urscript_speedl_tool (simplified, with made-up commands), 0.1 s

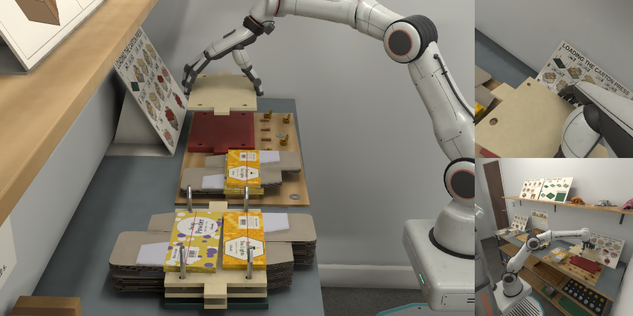R -34 615 1753, -1 100 -4, -100 -1 1, 136, tips 21 -33 165, 30 168 165, 6 168 167, -18 168 162, -40 157 139. Base. Camera 759, 0 42 91, 100 -1 0

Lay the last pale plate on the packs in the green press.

speedl(in_tool([0.229, 0.001, -0.007, 0.00, 0.00, 0.00]), a=5)
rq_move(0)
set_thumb([0.000, 0.000, 0.000])
set_index([0.000, 0.000, 0.000])
set_middle([0.000, 0.000, 0.000])
set_ring([0.000, 0.000, 0.000])
set_little([0.000, 0.000, 0.000])
set_base([0.000, 0.000, 0.00])
